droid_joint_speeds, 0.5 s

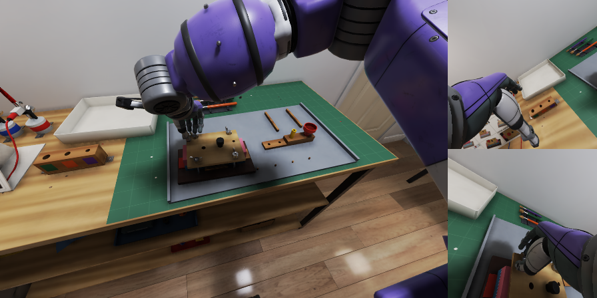R joints 141 14 -115 103 70 -78 113, 540 -4 101, 0 0 -100, 94 -35 0, 24, tips 14 30 124, 22 72 126, 4 65 125, -13 65 122. L joints 140 75 -71 106 87 -94 30, 477 353 327, 0 0 -100, -100 0 0, 96, tips 15 12 123, 21 -106 124, 4 -106 125, -13 -107 122. Torso joints 382. Base. Head -14 48. Camera 178 -19 420, 65 -16 -74, -24 -97 0

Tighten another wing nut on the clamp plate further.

[0.08, 0.00, 0.00, 0.00, 0.08, 0.00, -0.03, 0.78, 0.000, 0.000, 0.000, -0.003, -0.026, -0.002, 0.000, 0.000, 0.000, 0.000, 0.000, 0.000, 0.01, 0.00, 0.00, -0.01, 0.00, -0.01, 0.00, 0.00, 0.000, 0.000, 0.000, 0.000, 0.000, 0.000, 0.000, 0.000, 0.000, 0.000, 0.000, 0.000, -0.003, 0.000, 0.000, 0.000, 0.00, 0.00]
